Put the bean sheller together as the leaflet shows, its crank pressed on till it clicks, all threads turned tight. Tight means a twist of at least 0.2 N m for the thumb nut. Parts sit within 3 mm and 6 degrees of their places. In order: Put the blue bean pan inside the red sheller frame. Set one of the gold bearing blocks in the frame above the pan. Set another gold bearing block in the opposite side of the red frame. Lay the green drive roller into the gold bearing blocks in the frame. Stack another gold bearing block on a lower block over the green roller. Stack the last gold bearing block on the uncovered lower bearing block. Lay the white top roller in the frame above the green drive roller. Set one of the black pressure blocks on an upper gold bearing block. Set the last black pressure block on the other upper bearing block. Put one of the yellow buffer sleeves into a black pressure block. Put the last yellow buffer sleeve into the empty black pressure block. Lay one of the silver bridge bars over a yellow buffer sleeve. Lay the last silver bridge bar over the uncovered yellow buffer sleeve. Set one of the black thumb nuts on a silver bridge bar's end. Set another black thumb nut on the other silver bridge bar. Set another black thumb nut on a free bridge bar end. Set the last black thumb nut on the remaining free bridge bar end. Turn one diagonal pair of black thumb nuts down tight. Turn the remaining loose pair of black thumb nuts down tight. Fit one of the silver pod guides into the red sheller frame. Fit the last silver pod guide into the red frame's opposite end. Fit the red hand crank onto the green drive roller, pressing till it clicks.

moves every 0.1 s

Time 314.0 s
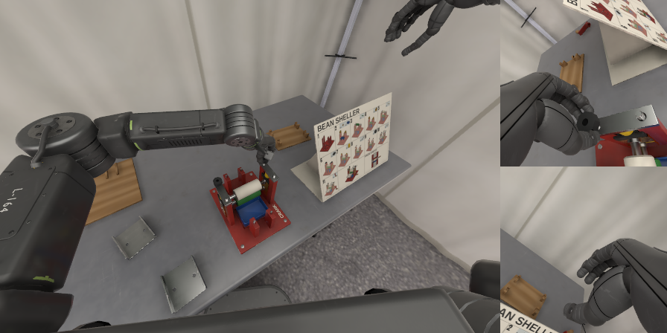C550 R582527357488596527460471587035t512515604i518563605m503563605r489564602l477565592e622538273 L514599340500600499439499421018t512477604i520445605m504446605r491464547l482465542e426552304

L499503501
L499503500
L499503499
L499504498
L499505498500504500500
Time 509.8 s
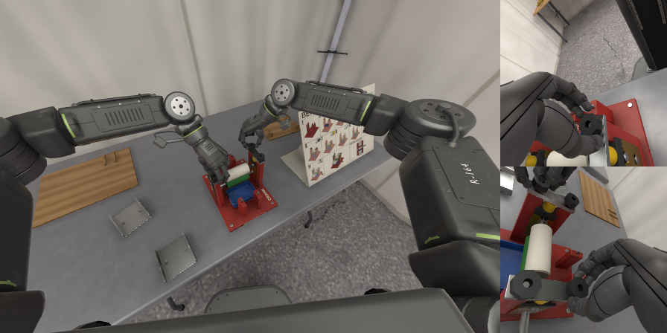C550 R505601358503600500401503512018t512524604i521555605m506554604r492534552l483533548e582550311 L477601325500600500420500560030t512482604i520439605m505439605r492466555l483467550e405545293

R499498498501570502500r500500498
R499498498501568502500r500500498l500500498e501460494
R499499498500568502500t503526490m500490496r500500498l500500498e491476500
R499499499501568502500t503520493i499490497m500492497
R499498499501554502500t501508498i500496499m500497499r500501500l500500501
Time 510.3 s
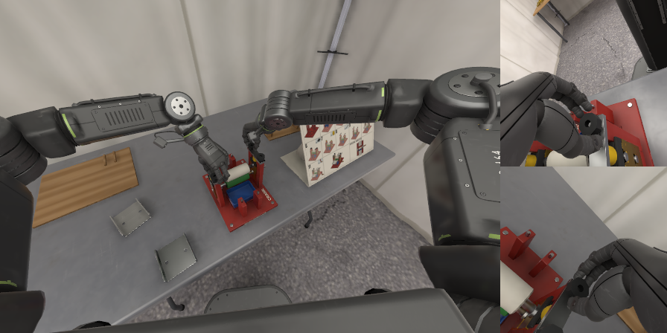C550 R505601358501600499451502587018t512523604i520555605m505554605r492534550l482533545e584537308 L477601325500600500420500560030t512482604i520439605m505439605r492466555l483467550e406545293

R499498499502532501500t501499500i500501500m499500500r500500501
R499499499501495500500t501499500m500501500
R499500499500463499500t501499500i500502500m500501500
R500500499500442499500t502499500i500503500m500502500
R501499499500434501500t501496500i500505500m500505500r500500501
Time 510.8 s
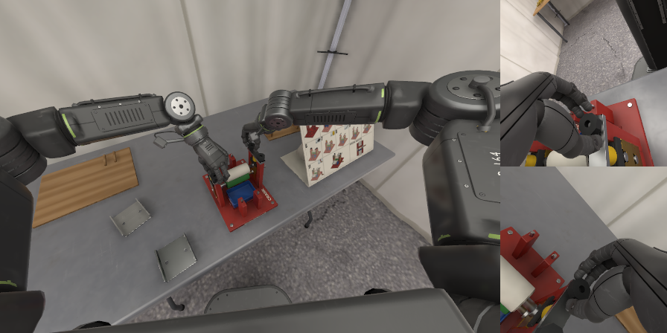C550 R504601358502600498432502574024t512520604i520558605m504557605r492534551l482533546e584538309 L477601325500600500420500560030t512482604i520439605m505439605r492466555l483467550e406545293

R500498500501431502500i500505500m501505500r500500502l500500501
R500498500501429502500t500502500i500500501m501500500r499500504l500499504
R500498500500427502500t500506500i500496500m501496500
R499499499500426502500t500506500e459530516
R498498497500439503500t500505500i500494500m500495500r500500501
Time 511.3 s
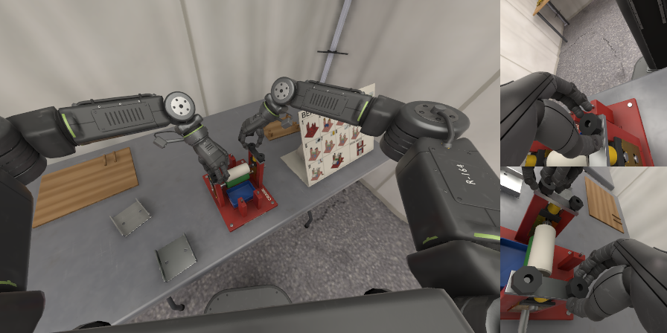C550 R505601358502600500401502486023t513522605i520558605m505557605r491534555l482532550e581551311 L477600325499600500420500560030t512482604i520439605m505439605r492466555l483467550e406545293

R498498497500461502500t500507498i499495499m500497499l501500499
R499498497500497501500t501519494i499491498m500493497r500500498l501500498
R500499498500532500500t502530488i498488496m499489495
R500499499501557499500r500500497l501500498e537479487
R500499499501569500500t502527490l501500498
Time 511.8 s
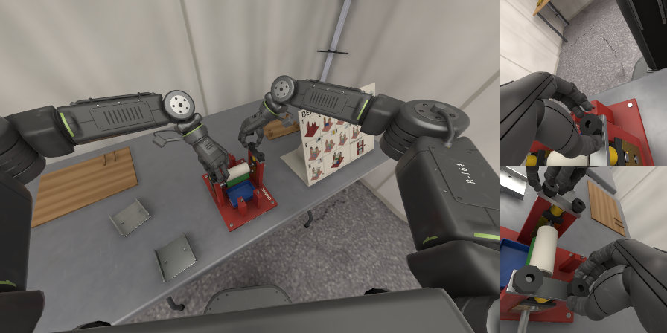C550 R504600358502600500400502503018t513524604i520555605m505555605r491534553l483532548e580551312 L477600325500600500420500560030t512482604i520439605m505439605r492466555l483467550e405545293

R499498499501571501500t502528488i498488496m500488495r500500498
R499499499501568502500t501526489m500489495r500500498l500500498
R499499499500567502500t501523491i499490497m500490496r500500498l500500498e496469497
R499499499500569502500t500521493i499491498m500491497r500500498
R499498500501563502500t501512497i499495499m500495499r500500499
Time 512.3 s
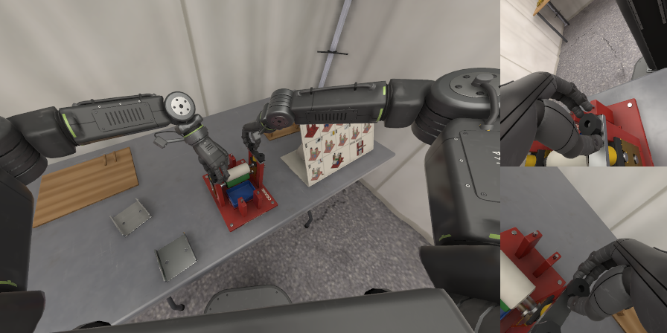C550 R505601358501600498436502577018t512524604i520555605m505555605r492533550l482533545e585537308 L477601325500600500420500560030t512482604i520439605m505439605r492466555l483467550e406545294

R500498500502545501500t501501500i499500500m500499500r500500501l500500501
Rt502499500i500501500m500500499
R500499500501510500500t502499500i500502500m500501500
Rt502499500i500502500m500502500
Rt501499500i500503500m500502500
